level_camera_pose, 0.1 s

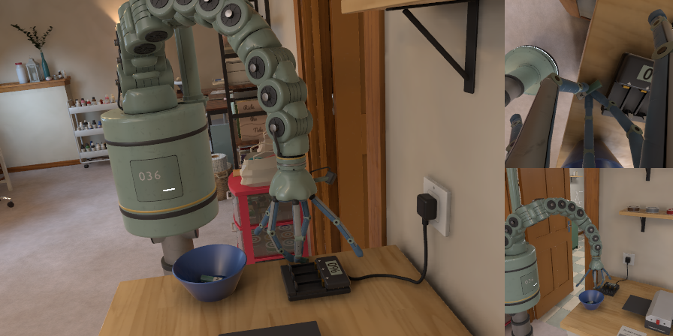R 45 469 810, -3 100 -5, -56 -6 -83, 9, tips 0 -11 191, 126 -41 176, 6 9 191, -6 8 191, -128 -42 175. Camera 488, -3 31 95, 99 11 0
R511617452497600495444494417009t500500500i500500500m500500500r500500500l500500500

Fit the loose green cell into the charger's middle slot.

R511612452497600495446494416000t500508497i499500501m497495498r503494497l497499497
